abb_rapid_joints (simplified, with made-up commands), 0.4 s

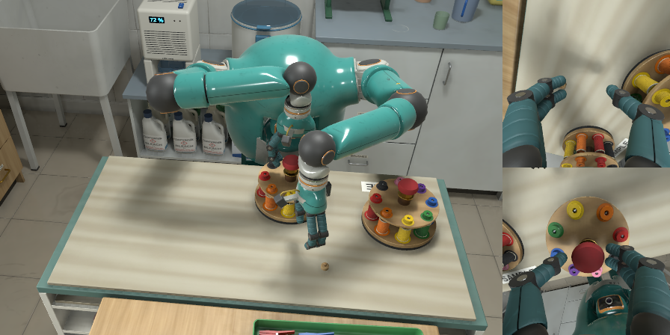R joints 139 51 -71 106 -63 97 20, 405 -22 139, 0 0 -100, -35 -94 0, 57, tips 0 -37 145, 12 36 146, -12 36 146. L joints 136 34 -84 62 -71 95 -107, 584 -4 89, 0 0 -100, -96 -27 0, 60, tips 0 39 145, 12 -38 146, -12 -38 146. Torso joints 356. Base. Camera 1326 -158 920, -76 3 -65, 3 100 1
T_ROB_R: MoveAbsJ [139.0,50.7,-71.5,106.0,-62.9,97.3,19.6], v10, fine, tool0;
T_ROB_R: g_MoveTo 56.6;
T_ROB_R: Set_thumb [0.0,-37.4,145.0];
T_ROB_R: Set_index [11.5,36.3,146.1];
T_ROB_R: Set_middle [-11.5,36.3,146.2];
T_ROB_L: MoveAbsJ [136.0,34.4,-84.2,61.7,-70.9,95.1,-107.4], v10, fine, tool0;
T_ROB_L: g_MoveTo 59.6;
T_ROB_L: Set_thumb [0.0,39.0,145.4];
T_ROB_L: Set_index [11.5,-37.7,146.4];
T_ROB_L: Set_middle [-11.5,-37.8,146.5];
Set_torso [356.1];
Set_base [0.0,0.0,0.0];

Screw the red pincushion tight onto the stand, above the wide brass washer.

T_ROB_R: MoveAbsJ [134.6,49.0,-65.5,105.8,-65.2,101.7,-27.9], v60, fine, tool0;
T_ROB_R: g_MoveTo 56.8;
T_ROB_R: Set_thumb [0.0,-37.8,145.0];
T_ROB_R: Set_index [11.5,36.7,146.1];
T_ROB_R: Set_middle [-11.5,36.2,146.3];
T_ROB_L: MoveAbsJ [136.1,34.4,-84.2,61.7,-70.8,95.1,-107.4], v10, fine, tool0;
T_ROB_L: g_MoveTo 60.2;
T_ROB_L: Set_thumb [0.0,39.2,145.4];
T_ROB_L: Set_index [11.5,-38.0,146.3];
T_ROB_L: Set_middle [-11.5,-38.2,146.5];
Set_base [0.0,0.1,0.0];
